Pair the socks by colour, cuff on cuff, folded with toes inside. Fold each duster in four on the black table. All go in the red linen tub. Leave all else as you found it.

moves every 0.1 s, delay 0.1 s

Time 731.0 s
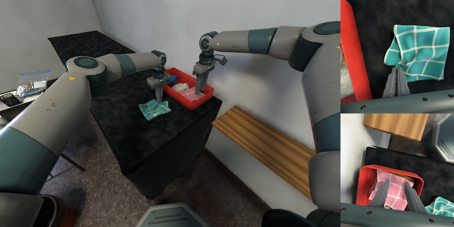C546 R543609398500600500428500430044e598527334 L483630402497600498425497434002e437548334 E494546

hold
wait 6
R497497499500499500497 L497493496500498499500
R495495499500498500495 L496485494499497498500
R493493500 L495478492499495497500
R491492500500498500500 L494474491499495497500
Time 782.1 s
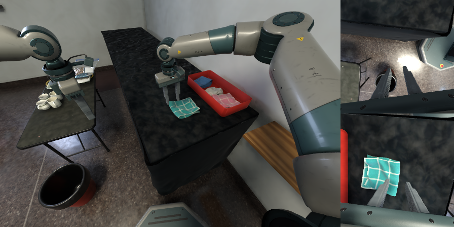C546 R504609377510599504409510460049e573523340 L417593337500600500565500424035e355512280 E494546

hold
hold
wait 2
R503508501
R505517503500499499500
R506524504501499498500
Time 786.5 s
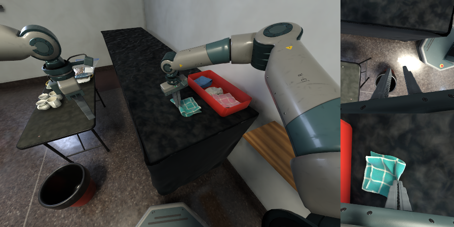C546 R512620383518598509412520458003e573528342 L417592337500600500565500424035e355512280 E494546

R510467504
R511467504501500497500
R512467504
R512466503502500497500e501480494
R513464503502500497500e502479493
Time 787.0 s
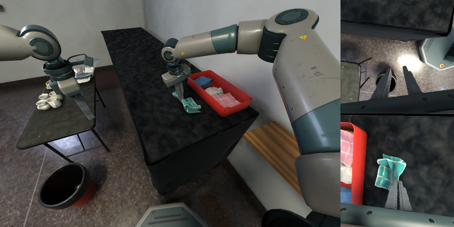C546 R516608385522597510412524458003e575522340 L417592337500600500565500424035e355512280 E494546

R514461502502500496500e502477492
R516460502502500496500e503478491
R518458501502500496500
R519458500502500496500
R520459500501500496500
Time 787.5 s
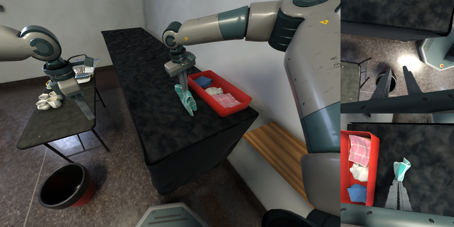C546 R520595386525596512413528459003e577513336 L417593337500600500565500424035e355513280 E494546

R521461500501500496500
R523465500502500496500
R524469500502500496500
R525476500502500496500
R527482501502501496500
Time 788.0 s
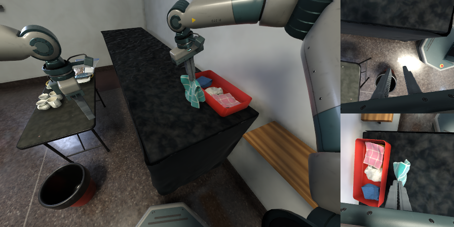C546 R528580386530594514415533459003e581505332 L417592337500600500565500424035e355512280 E494546

R529489502
R530494503
R533498504
R536499505
R540499507
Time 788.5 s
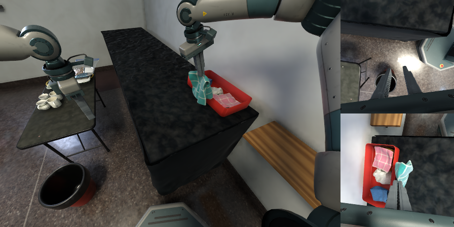C546 R540575388534593516416537461003e587503329 L417592337500600500565499424035e355512280 E494546

R543499508e527504492
R547499510e529505491
R549500511e529505490
R552500512
R555500513
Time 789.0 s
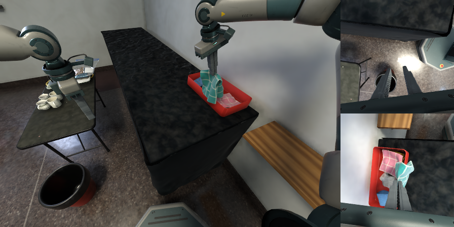C546 R556575391534593516416537460003e599505326 L417592337500600500565500424035e355512280 E494546

R558500513
R560500514
R562501515
R564501516
R566501517e524511489
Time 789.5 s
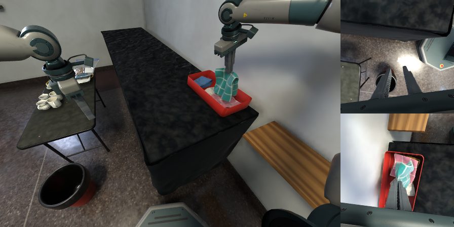C546 R578575397533593516416537460003e611509321 L417592337500600500565500424035e355512280 E494546

R565501516
R548500511
R529500506
hold
hold
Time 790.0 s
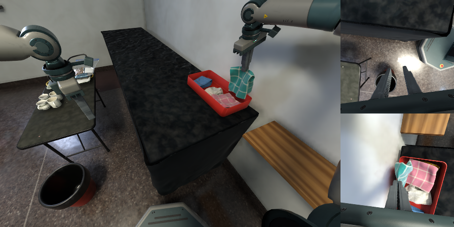C546 R598576402533593516416537461003e619512317 L417592337500600500565500424035e354512280 E494546

hold
hold
hold
hold
R499498499
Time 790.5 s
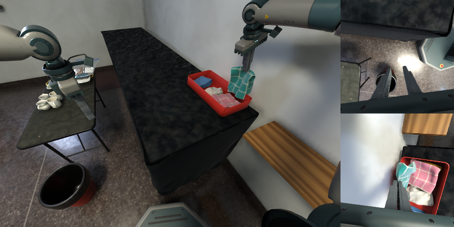C546 R600576402534593516416537461003e619512317 L417592337500600500565500424035e355512280 E494546

R498498499
hold
hold
hold
hold
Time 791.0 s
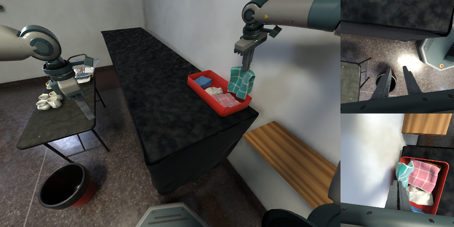C546 R600576402534593516416537461003e619512317 L417592337500600500565500424035e355512280 E494546

hold
R503505501
R506511503
R508517504
R507519504
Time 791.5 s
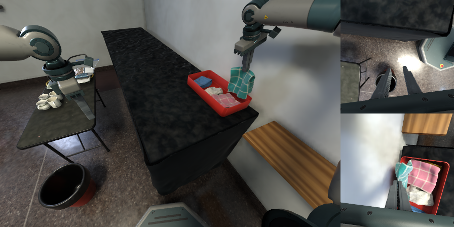C546 R600577403534593516416537461003e619513317 L417592337500600500565500424035e355512280 E494546

R506519503
R504518502
R502518501
R501518500
R499518499
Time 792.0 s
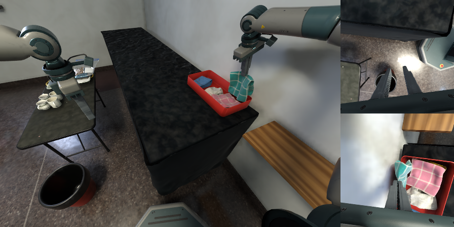C546 R602585405534593516416537461003e620517318 L417592337500600500565500424035e355512280 E494546

R497518497
R495517496
R493517495
R491515494500499501500
R489514494
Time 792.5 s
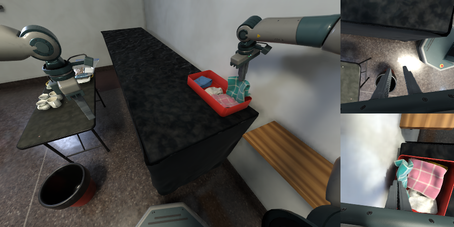C546 R601592404534593516416538461003e621520319 L417592337500600500565500424035e354512280 E494546

R488513493499500502500
R486513493499500502500e495503505
R485512492499500502500
R484512491499500502500
R484511491
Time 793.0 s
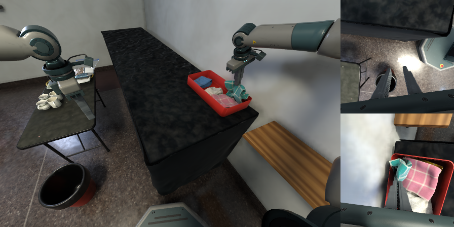C546 R596598402532594515416535460003e620521320 L417592337500600500565500424035e355512280 E494546

R484512491499500502500
R483512491
R483512491499500502500
R483512491499500502500
R483513491499500503500
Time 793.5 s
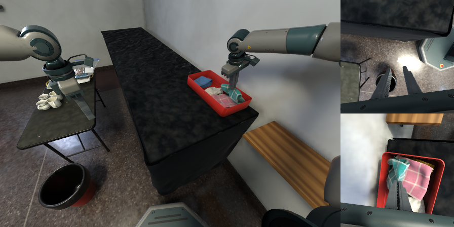C546 R590603399530594514415533459003e619523321 L417592337500600500565500424035e355512280 E494546

R483514491499500503500
R483514491498500504500
R482514490498500504500
R482514490498500504500
R483514491499500504500
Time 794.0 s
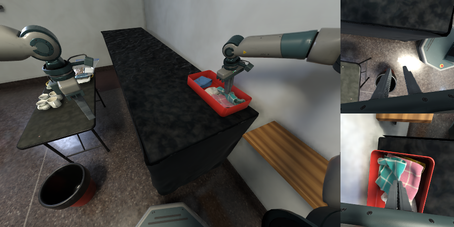C546 R584608396527596513414530459003e619525323 L417592337500600500565500424035e355512280 E494546

R485515492499500504500
R486515493498500504500
R488516493498500504500
R489517493498500504500
R491516494498500504500e497507504
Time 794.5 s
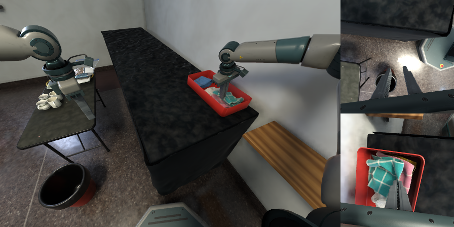C546 R578615393521597510412524458003e618528324 L417592337500600500565500424035e355512280 E494546

R493511495
R496506497
hold
hold
hold
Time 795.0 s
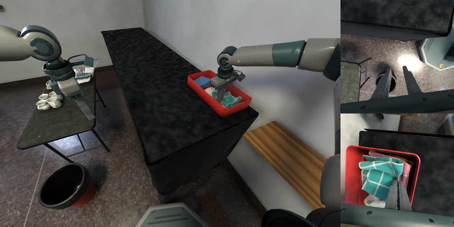C546 R575619391518598508411520458003e618530325 L417593337500600500565500424035e355512280 E494546

R498500498500500501500
R496500497
R494501496500500502500
R494500496499500502510
R496500497499500502506
R497500498499500502500
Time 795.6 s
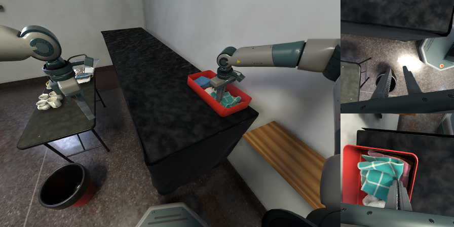C546 R573620391517598508411519458013e618530325 L417593337500600500565500424035e355512280 E494546

R498500498499500503507
R498500498498500503515
R499499498498500504500
R499499498498500504500
R499499498498500504500
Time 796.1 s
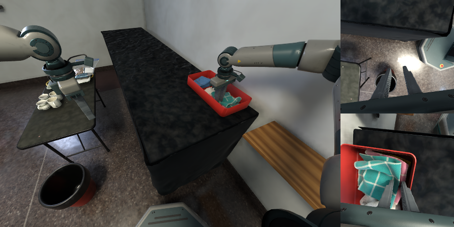C546 R572620390513599506411514458022e618531324 L417593337500600500565500424035e355512280 E494546

R499498498498500505500
R499497499498500505500
R499496499498500506500
R500494499
R500491499
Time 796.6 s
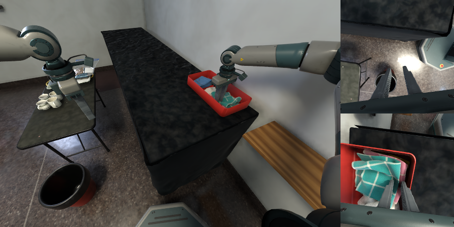C546 R572619390507600503410507457022e620532323 L417593337500600500565500424035e355512280 E494546

R501486500
R502481500
R504475501
R505470501
R506465502
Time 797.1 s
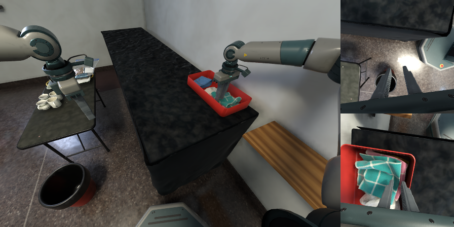C546 R572615390504600503410505457022e621531322 L417593337500600500565500424035e355512280 E494546

R506461502
R506457502
R506456502e495481498
R505466501
hold
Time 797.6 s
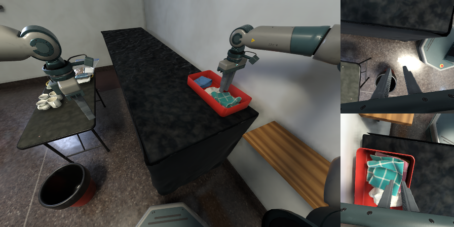C546 R575600392504600503410505457022e622525320 L417593337500600500565500424035e355512280 E494546

hold
hold
hold
R512505503499500500504
R522510507499500501506
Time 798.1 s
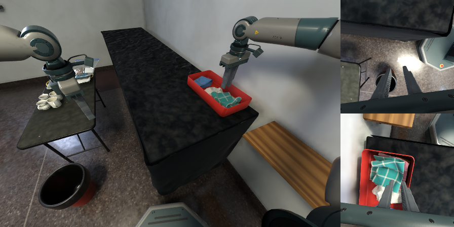C546 R576595392504600503410505457022e621522320 L417593337500600500565500424035e355512280 E494546

R531516510
R533518511499500502503
R532518510
R529518509500500502500
R525518507
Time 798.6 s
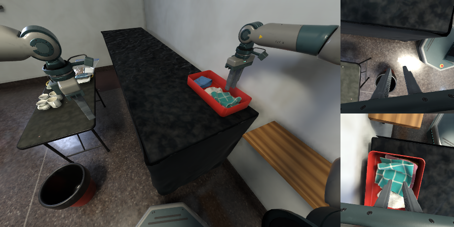C546 R586601395503600501410503457031e624527319 L417593337500600500565500424035e354512280 E494546

R521518505500500501505
R517519503499500501500
R512518501
R507519499500500501500
R504520497
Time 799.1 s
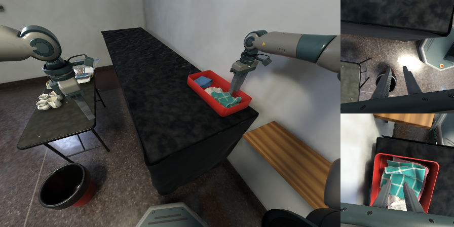C546 R593607398501600500410501457036e626532319 L417593337500600500565500424035e354512280 E494546

R502521497
R502521496
R501519497e499507502
R502515496
R502511495
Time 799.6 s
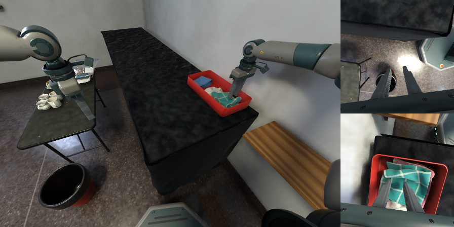C546 R595616397500600500410500457036e627536319 L417593337500600500565500424035e354512280 E494546

R503507493
R504505491
R505504490
R505503488
R505502487
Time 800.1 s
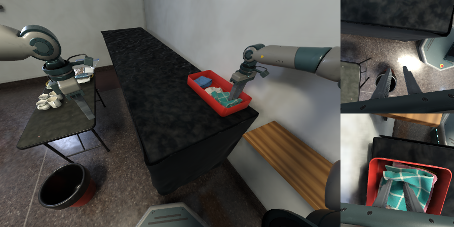C546 R596620395500600500410500457036e629537317 L417592337500600500565500424035e354512280 E494546

R506502487
R506502487
R505501488
R505501488
R504501490
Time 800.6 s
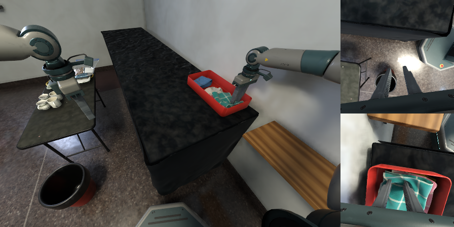C546 R598621391500600500410500457036e633537314 L417592337500600500565500424035e354512280 E494546

R503501492
R502501494
hold
R501495497
R499489498500500500497
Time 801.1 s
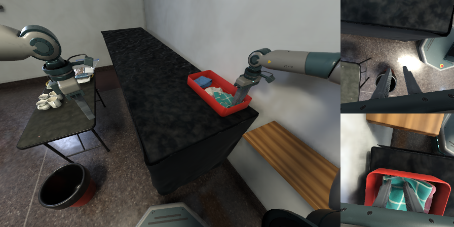C546 R599622387500600500410500457036e635537311 L417592337500600500565500424035e354512280 E494546

R498479498
R496471499
R495464498
R493460498e494481502
R492460498
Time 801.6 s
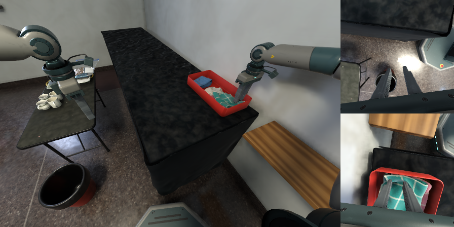C546 R599615387500600501410500457033e635535310 L417592337500600500565500424035e354512280 E494546

R491463498
R489469497499496500500
R486474497500491500500
R482477496500487500500
R477479495500485500500
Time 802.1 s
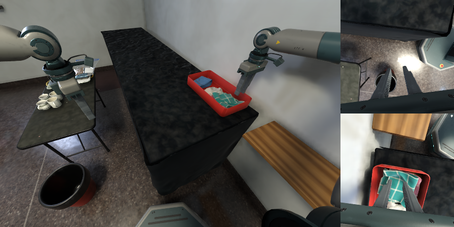C546 R596602387500600500410500455033e634529311 L417593337500600500565500424035e354512280 E494546

R472481493500484500500
R468483492500484500500
R465485492500485500500
R464487492500485500500
R473490493
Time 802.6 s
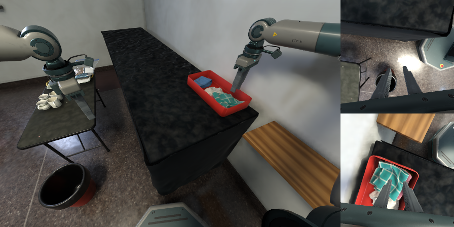C546 R586595385500600501421500438033e631525312 L417593337500600500565500424035e355512280 E494546

R484494495
hold
hold
hold
hold
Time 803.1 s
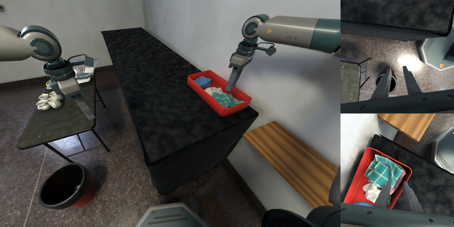C546 R578592383500600500428500430033e629524314 L417593337500600500565500424035e354512280 E494546

R491497492500492500500 L505497499500505500500
R481495484500485500500e496495502 L510495500500511500500
R473494478500479500500e495493502 L514494501500516500500
R470493475500476500500 L516493501500518500500
R469493474500475500500 L516493501500519500500
R469493474500475500500 L516493501501519500500
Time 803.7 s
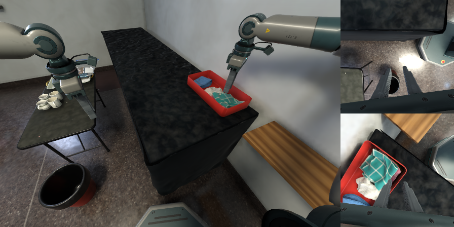C546 R571591378500600501442501418033e628522314 L420591337500600500554500416035e356512282 E494546

R469493474499476500500 L517493501501519500500
R469493474499476500500 L517493501500519500500
R468492474499476500500 L517493501500518500500
R468493474500475500500 L516493501500518500500e511495511
R468493474500475501500 L516493501500518500500
